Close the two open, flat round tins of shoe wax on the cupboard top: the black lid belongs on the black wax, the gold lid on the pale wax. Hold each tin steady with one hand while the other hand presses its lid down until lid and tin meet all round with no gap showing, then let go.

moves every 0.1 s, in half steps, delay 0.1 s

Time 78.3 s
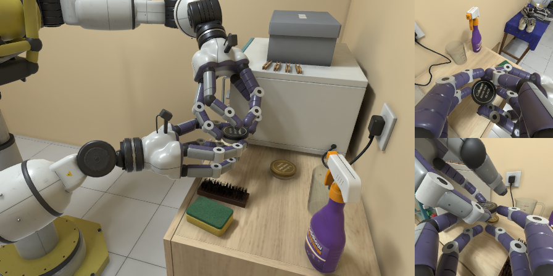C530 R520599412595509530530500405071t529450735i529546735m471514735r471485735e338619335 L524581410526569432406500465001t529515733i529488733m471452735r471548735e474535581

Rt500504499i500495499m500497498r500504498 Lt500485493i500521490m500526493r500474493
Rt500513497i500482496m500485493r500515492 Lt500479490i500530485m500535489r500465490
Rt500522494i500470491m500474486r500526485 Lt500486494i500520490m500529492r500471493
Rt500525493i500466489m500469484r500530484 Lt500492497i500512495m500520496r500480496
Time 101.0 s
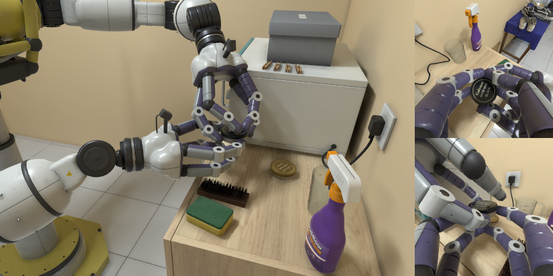C530 R520598412595509530530500405062t529454734i529542734m471510733r471491733e338619335 L523584410526568432406500465000t529512731i529491731m471456734r471545734e473538582

Ri497467490 Lt500493497i500511495m500516496r500484496
Ri497467490 Lt500499500i500503499m500507499r500493499
Ri497467490 Lt500505501i500496502m500499500r500500501
Ri497467489 Li500496502
Ri497467489 Lt500503501m500501500r500499500
Ri497467489 Lt500495498i500506497m500510498r500490497
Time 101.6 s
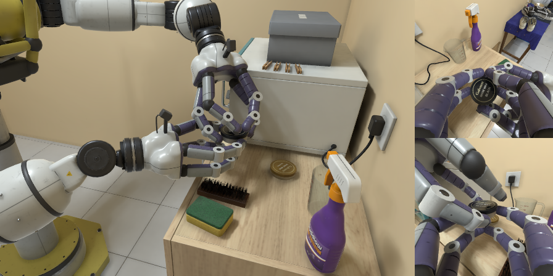C530 R520598412595509530530500405062t529454734i529542734m471510733r471491733e338619335 L523584410526568432406500465002t529515732i529488733m471454734r471546735e473538582

Ri497467490 Lt500485494i500520491m500523494r500477494
Ri497467490 Lt500479490i500529485m500533490r500468490
Ri497467490 Lt500484492i500524487m500530491r500470491
Ri497467489 Lt500500498i500505496m500520495r500480495
Ri497467489 Lt500525502i500474502m500503499r500496499
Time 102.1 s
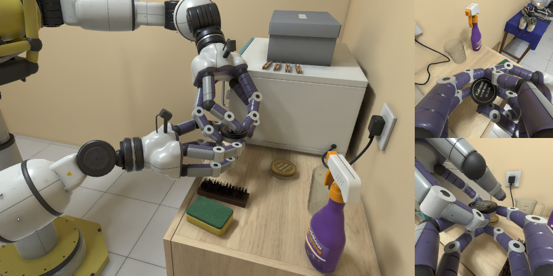C530 R520598412595509530530500405062t529454734i529541734m471510733r471491733e338619335 L523584410526568432407500465000t529511731i529491731m471456734r471544734e473538582

Ri497467490 Lt500541503i500463504m500493501r500506501
Ri497467490 Lt500538503i500456505m500492501r500507501
Ri497467490 Lt500521501m500492501r500508501
Ri497467489 Li500487500m500496500r500504500
